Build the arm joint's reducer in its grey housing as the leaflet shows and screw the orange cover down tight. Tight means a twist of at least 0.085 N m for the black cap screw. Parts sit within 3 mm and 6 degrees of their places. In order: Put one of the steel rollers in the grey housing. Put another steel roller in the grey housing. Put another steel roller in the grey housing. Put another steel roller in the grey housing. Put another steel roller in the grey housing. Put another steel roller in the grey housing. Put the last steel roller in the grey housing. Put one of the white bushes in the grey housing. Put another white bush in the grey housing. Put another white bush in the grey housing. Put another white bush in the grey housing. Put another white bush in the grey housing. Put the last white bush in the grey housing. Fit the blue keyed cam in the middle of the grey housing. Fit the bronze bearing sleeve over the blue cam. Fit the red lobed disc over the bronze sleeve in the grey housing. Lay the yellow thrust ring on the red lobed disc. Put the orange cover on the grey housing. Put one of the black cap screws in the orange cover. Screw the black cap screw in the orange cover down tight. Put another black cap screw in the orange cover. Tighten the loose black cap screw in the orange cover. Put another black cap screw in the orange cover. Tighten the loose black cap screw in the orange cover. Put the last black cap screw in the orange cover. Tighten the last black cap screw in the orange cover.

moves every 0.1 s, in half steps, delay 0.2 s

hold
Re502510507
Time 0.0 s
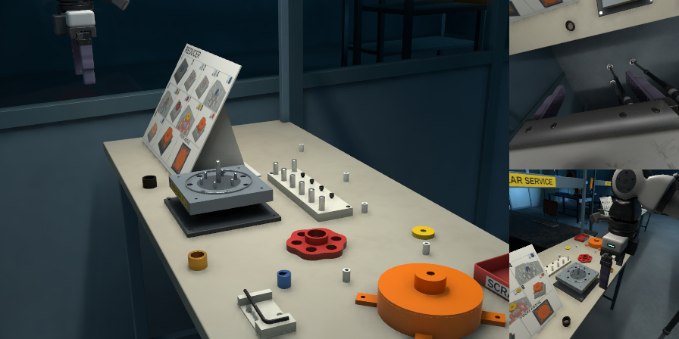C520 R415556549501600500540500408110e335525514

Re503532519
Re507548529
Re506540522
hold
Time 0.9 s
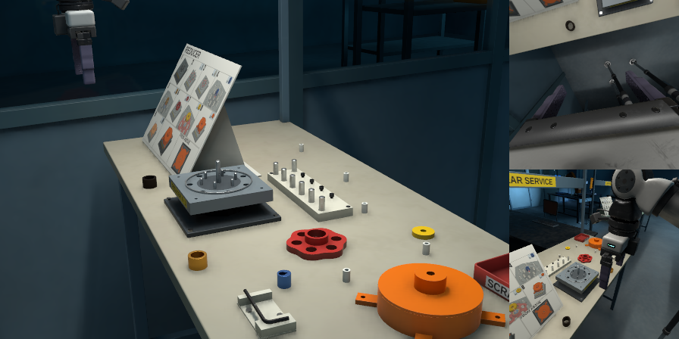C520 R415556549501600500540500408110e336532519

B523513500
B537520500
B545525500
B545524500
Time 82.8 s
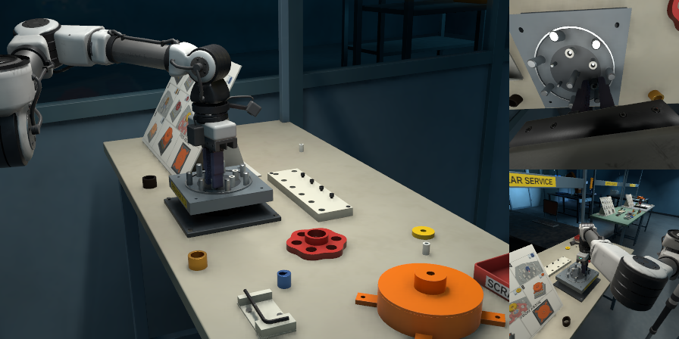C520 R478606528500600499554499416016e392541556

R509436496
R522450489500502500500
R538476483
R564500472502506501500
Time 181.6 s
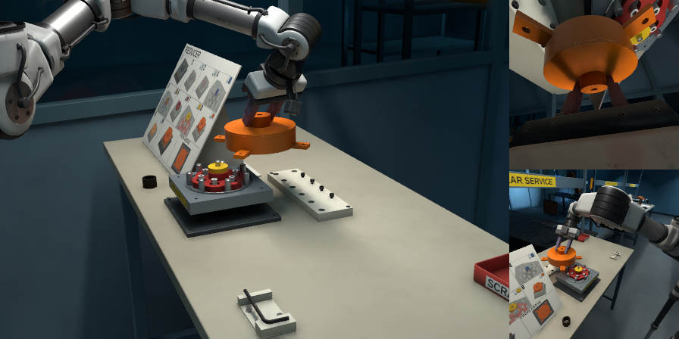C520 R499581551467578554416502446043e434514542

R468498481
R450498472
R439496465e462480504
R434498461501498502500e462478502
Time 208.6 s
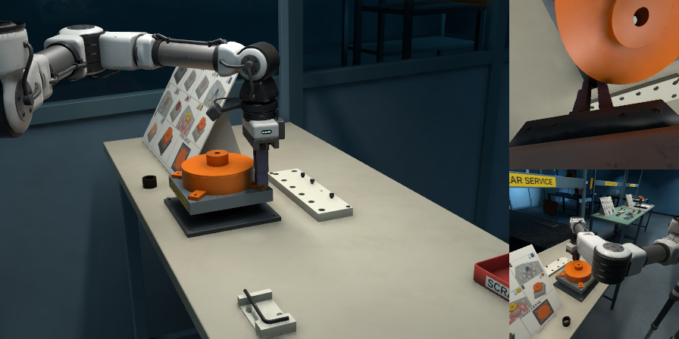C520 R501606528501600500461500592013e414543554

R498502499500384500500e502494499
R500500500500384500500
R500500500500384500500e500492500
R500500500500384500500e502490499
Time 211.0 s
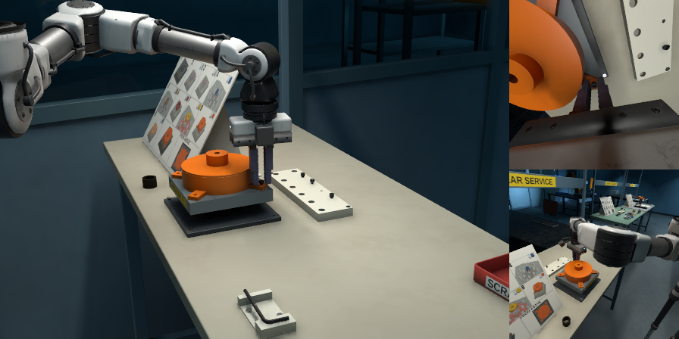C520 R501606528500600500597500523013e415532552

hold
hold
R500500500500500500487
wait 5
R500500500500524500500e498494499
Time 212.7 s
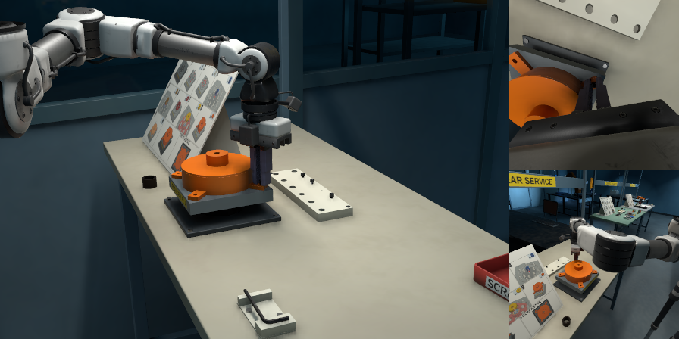C520 R501606528501600500573499432008e415536553

R498500501500616500500e498508501
R498500501502616501500
R498500501502616501500e498506501
R498498501502614501500
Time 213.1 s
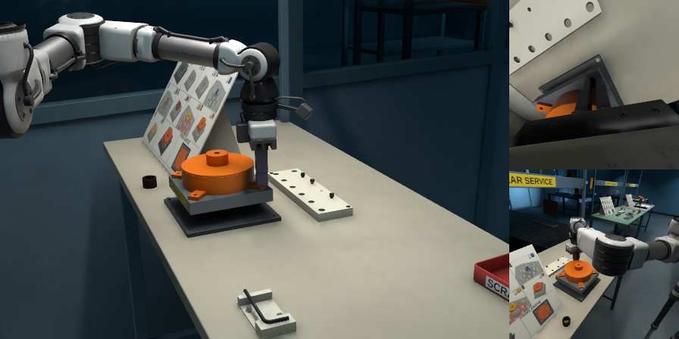C520 R501606527501600500491500400008e414538553

R498498501502614501500e500504500
R499498502502616501500
R499498502502616501500e498504501
R499498504502616501500
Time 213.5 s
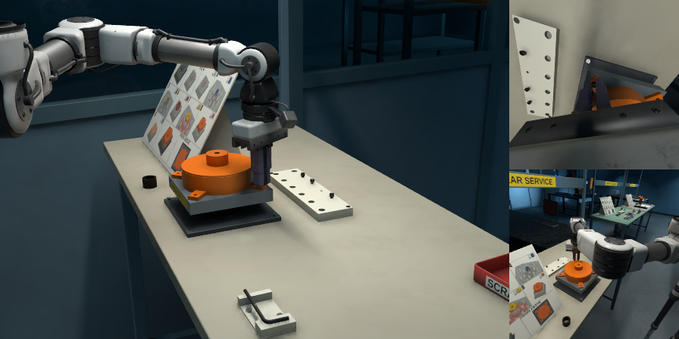C520 R501606527501600500429501429008e414540554

R499498504502616501500e500502500
R499498504500616500500
R499498504500614500500e500502500
R501498504502614501500
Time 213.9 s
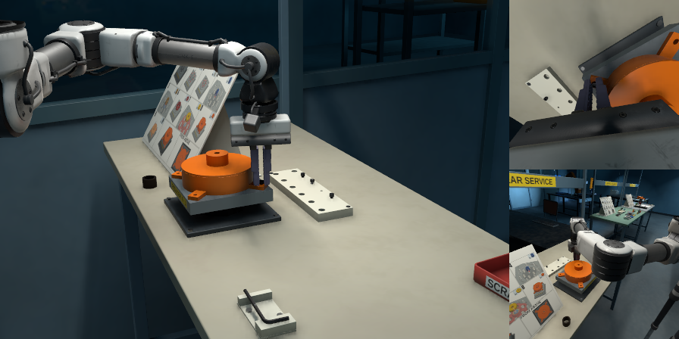C520 R501606527501600500400501503008e414542554

R501498502502616499500e500500500
R501498502502616499500
R501498502501616498500e500504500
R501498502500592500510
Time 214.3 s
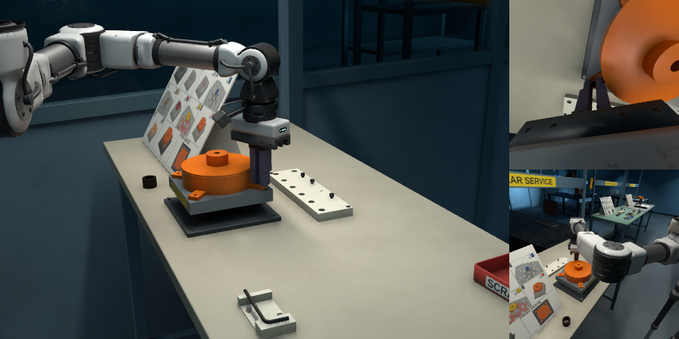C520 R500606527500600500432501574008e414543554

R501498502500548500504
hold
hold
R500500500500500500500
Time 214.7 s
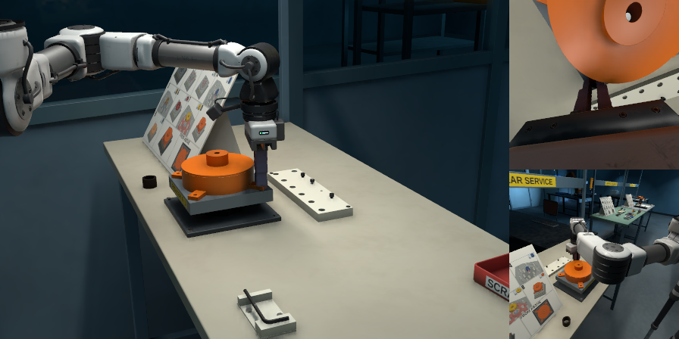C520 R500606528500600500487500599018e414544554

hold
hold
hold
R500500500500476500500
R500500500500434500500e502494499
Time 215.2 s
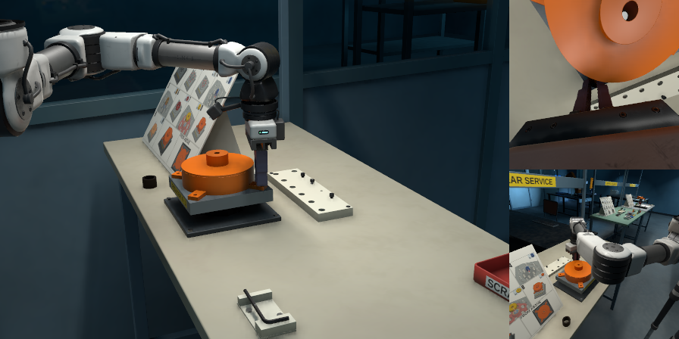C520 R501606528501600500488500599012e414544554

R500500500500398500500
R500500500500386500500e502490499
R500500500500384500500
R500500500500384500500e502490499
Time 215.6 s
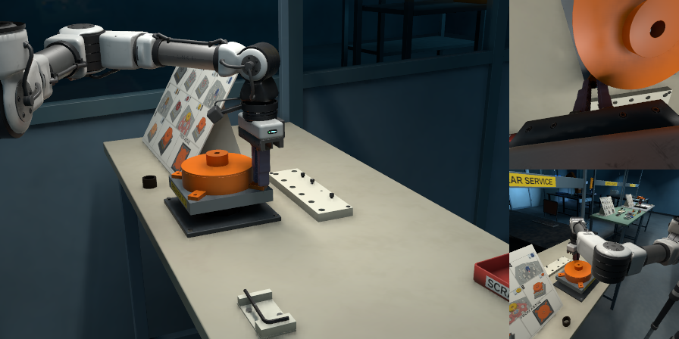C520 R501606528500600500451500587012e414543554

R500500500500384500500
R500500500500384500500e502490499
R500500500500384500500
R500500500500384500500e502490499
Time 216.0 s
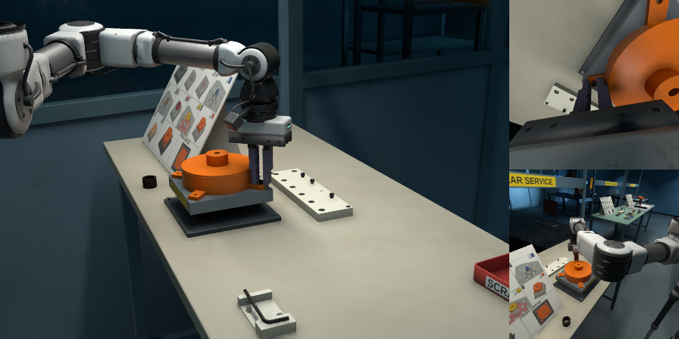C520 R501606528501600500403501525012e414542554

R500500500500384500500
R500500500500384500500e498488499
R500500500500384500500
R500500500500384500500e498488499
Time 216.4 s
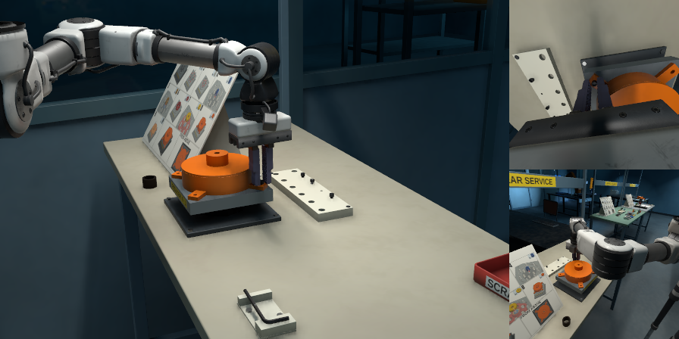C520 R501606528501600500415501447012e414540554

R500500500500384500500
R500500500500384500500e501486498
R501500498500384500500
R500500500500384500500e498488499
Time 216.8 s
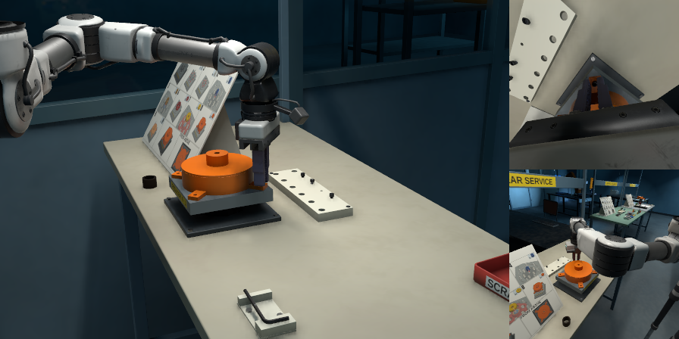C520 R501606528501600500480500402012e414538553

R500498500500384500500
R499500502500384500500e501486498
R500500500498384499500
R500500500498384499500e499484498
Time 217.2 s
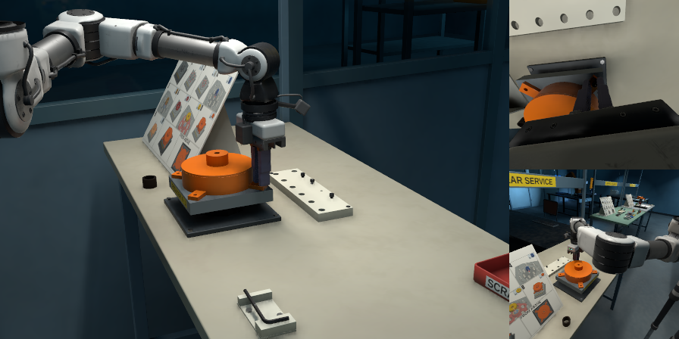C520 R501606528501600500557500418012e414536553

R500500500500384500500
R500500500500384500500e503482497
R500500500500408500500
R500500500500452500500
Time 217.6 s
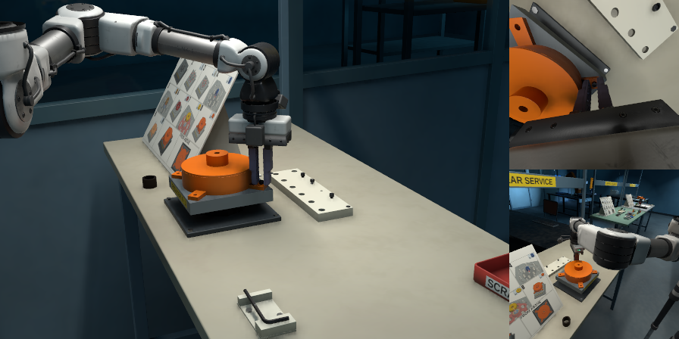C520 R501606528501600500599499484012e415533553

R500500500500486500500
hold
hold
R500500500500502500487
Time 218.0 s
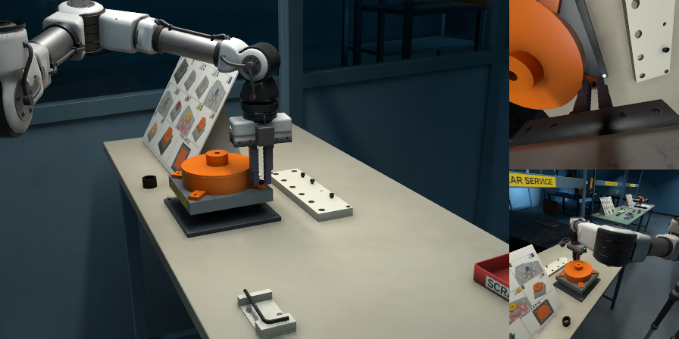C520 R501606528500600500597500525012e415532552

hold
R500500500500500500500
hold
R500500500500506500500
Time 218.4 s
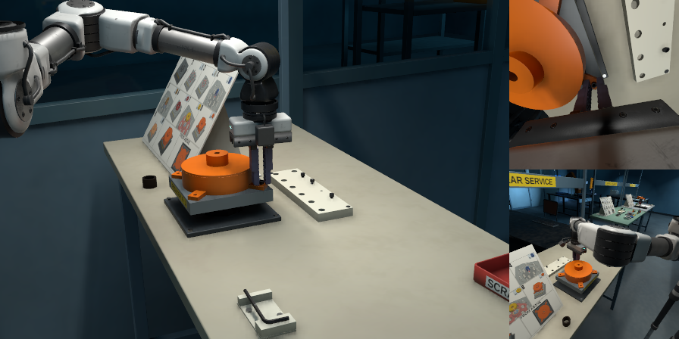C520 R501606528501600500597499525009e415532552

R500500500500544500500
R500500500500586500500e499512502
R500500500500612500500e495510503
R500500500500616500500
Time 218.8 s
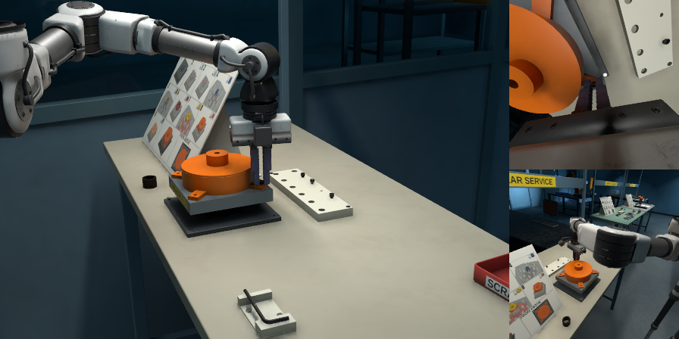C520 R501606528501600500600499497008e415533553

R500500500500616500500e499512502
R498500499500616500500
R498500499500616500500e498510501
R498500499500616500500
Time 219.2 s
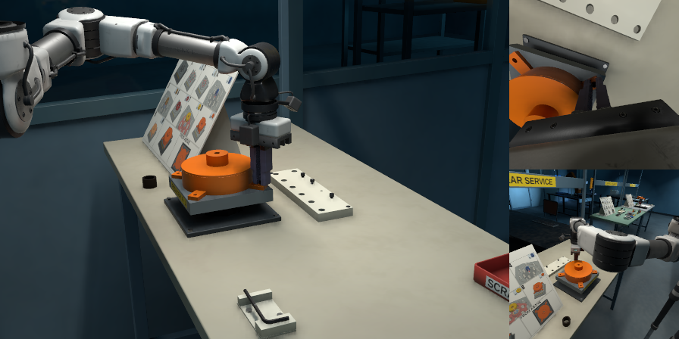C520 R501606528501600500574499432008e415535553

R498500499500616500500e498508501
R498500501502616501500
R498500501502616501500e502508501
R498500501502616501500
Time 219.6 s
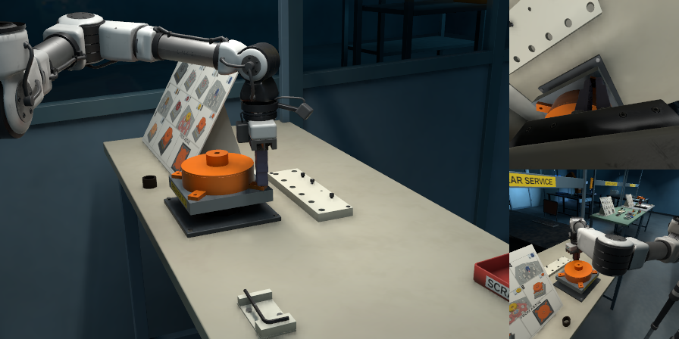C520 R501606527501600500502500400008e414538553

R498498501502616501500e500502500
R498498501502616501500
R499498504502616501500e500502500
R499498504502616501500
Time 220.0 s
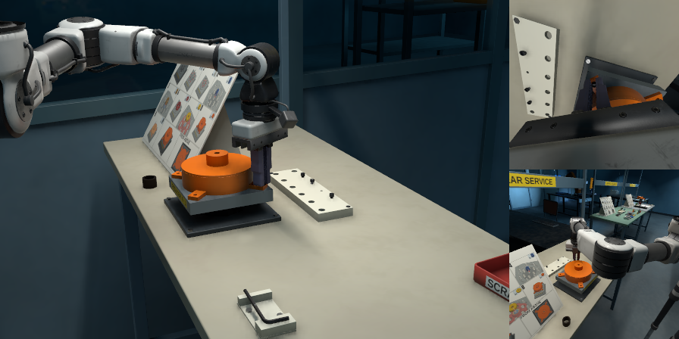C520 R501606527501600500429501429008e414540554

R499498504502616501500e498504501
R499498504502616501500
R499498504502616501500e500500500
R501498504502616501500
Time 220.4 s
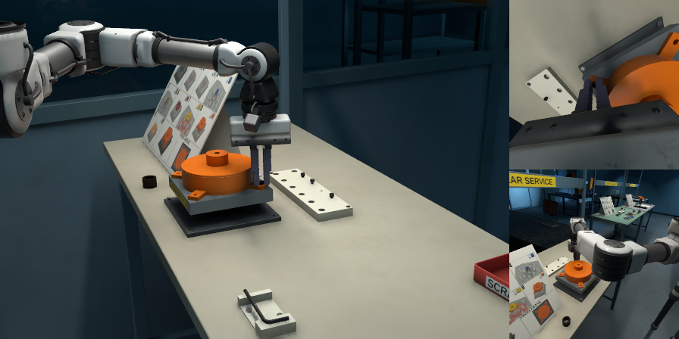C520 R501606527501600499400501503008e414541554

R501498504502616501500e500502500
R501498504501616498500
R501498502501616498500e500504500
R501498502501608498510
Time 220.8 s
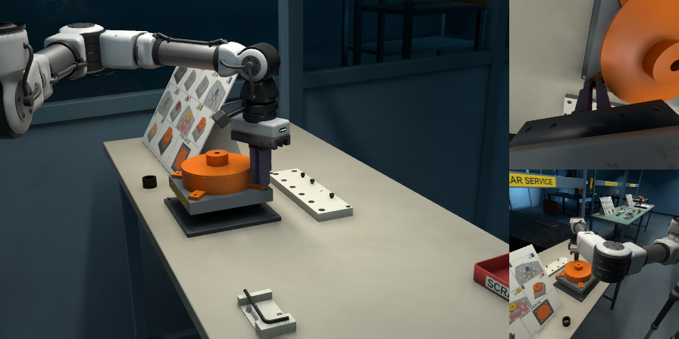C520 R500606527500600500433500574008e414543554

R501498502502572499504
hold
R502500501500506500500
hold
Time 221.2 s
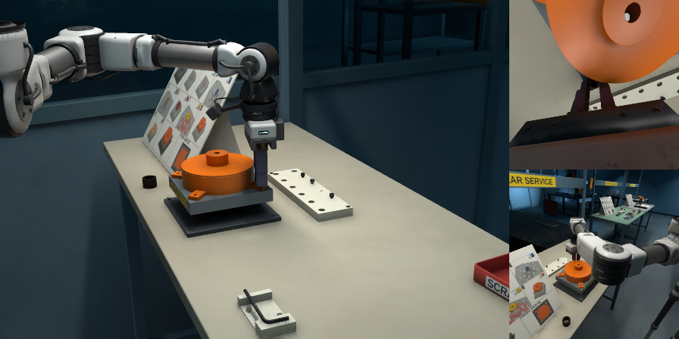C520 R500606528501600500488500599018e414544554

R500500500
R500500500500492500500
R500500500500454500500e502490499
R500500500500414500500
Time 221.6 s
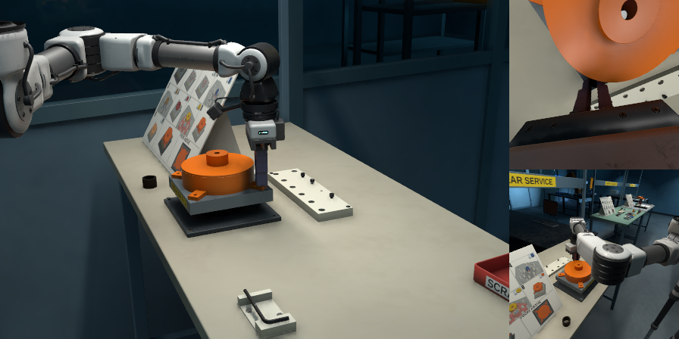C520 R501606528501600500489500599012e414544554

R500498500500390500500e502490499
R500500500500384500500
R500500500500384500500e500494500
R500500500500384500500
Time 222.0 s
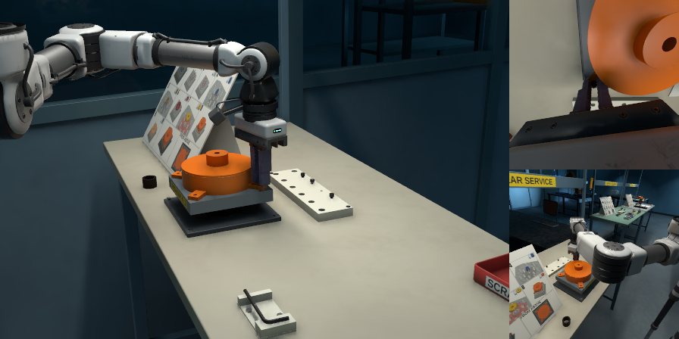C520 R501606528501600500435501576012e414543554

R500500500500384500500e502488499
R500502500500384500500
R500500500500384500500e498486499
R500498500500384500500
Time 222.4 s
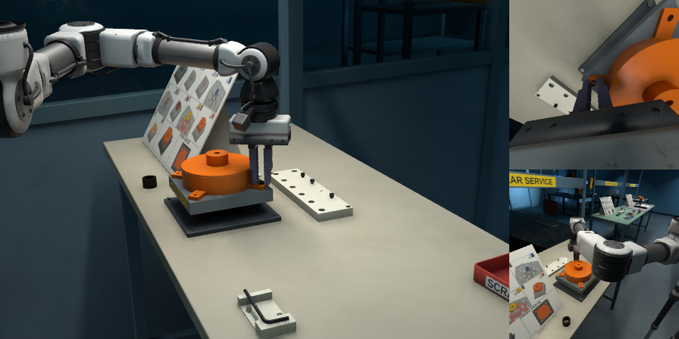C520 R501606528501600500400501506012e414542554

R500500500500384500500
R500500500500384500500e502494499
R500500500500386500500
R500500500500386500500e498486499
